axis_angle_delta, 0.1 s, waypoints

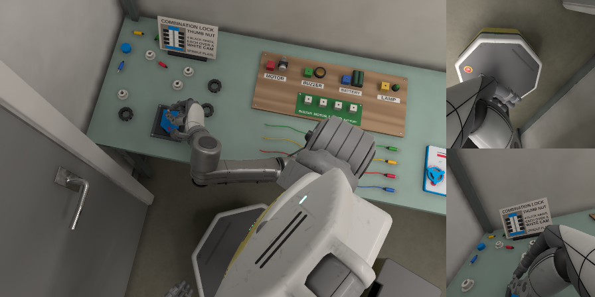R 509 -244 901, 77 12 -63, 15 -99 0, 0, tips 17 39 134, 18 57 135, 7 49 68, -11 46 60. L 217 182 727, -13 -99 2, 16 0 99, 104, tips 9 10 133, 25 -112 135, 6 -113 135, -11 -113 131. Base. Camera 162 35 1920, 14 -25 -96, -85 -52 1

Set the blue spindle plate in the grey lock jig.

right position: 0.8 0.2 0.0; rotation: -0.01 0.02 -1.00 2.6; gripper: 0.1; thumb: 0.1 1.1 -0.3; index: 0.2 -1.2 -0.5; middle: 0.0 0.0 0.1; ring: 0.0 0.0 0.0
left position: 0.0 0.0 0.0; rotation: 0.11 -0.87 -0.47 0.4; middle: 0.0 0.0 0.0
base: -0.1 0.0 0.0
